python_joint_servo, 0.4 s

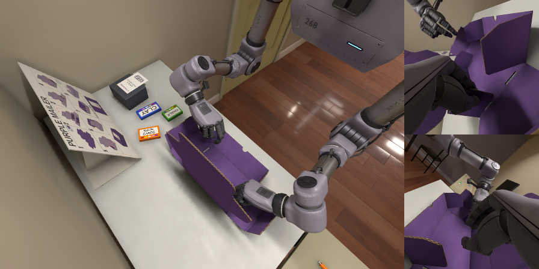R joints -4 4 123 64 -97 -70, 366 -99 127, 14 38 -92, -2 93 38, 23, tips 15 27 124, 22 65 125, 5 65 125, -11 40 66, -27 38 60. L joints -2 -2 109 48 -86 -96, 429 106 52, 40 -23 -89, 10 97 -21, 0, tips 15 -40 124, 21 -54 125, 5 -53 125, -12 -43 55, -28 -40 51. Torso joints 556. Base. Camera 663 133 746, -38 -37 -85, -75 67 4
right.servo_j([-0.078, 0.077, 2.150, 1.123, -1.692, -1.221])
right.gripper.move(0.023)
right.move_thumb(0.015, 0.027, 0.124)
right.move_index(0.022, 0.065, 0.125)
right.move_middle(0.005, 0.065, 0.125)
right.move_ring(-0.011, 0.040, 0.066)
right.move_little(-0.027, 0.038, 0.060)
left.servo_j([-0.041, -0.042, 1.911, 0.840, -1.501, -1.679])
left.gripper.move(0.000)
left.move_thumb(0.015, -0.040, 0.124)
left.move_index(0.021, -0.054, 0.125)
left.move_middle(0.005, -0.053, 0.125)
left.move_ring(-0.012, -0.043, 0.055)
left.move_little(-0.028, -0.040, 0.051)
torso.move(0.556)
base.move(0.000, 0.000, 0.000)

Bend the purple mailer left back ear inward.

right.servo_j([-0.221, 0.067, 2.371, 0.928, -1.682, -1.269])
right.gripper.move(0.022)
right.move_thumb(0.015, 0.028, 0.124)
right.move_middle(0.005, 0.066, 0.125)
right.move_ring(-0.011, 0.041, 0.066)
right.move_little(-0.027, 0.037, 0.059)
left.servo_j([-0.039, -0.041, 1.901, 0.839, -1.500, -1.679])
left.move_thumb(0.018, -0.051, 0.120)
left.move_index(0.021, -0.048, 0.123)
left.move_middle(0.005, -0.047, 0.122)
left.move_little(-0.027, -0.040, 0.051)
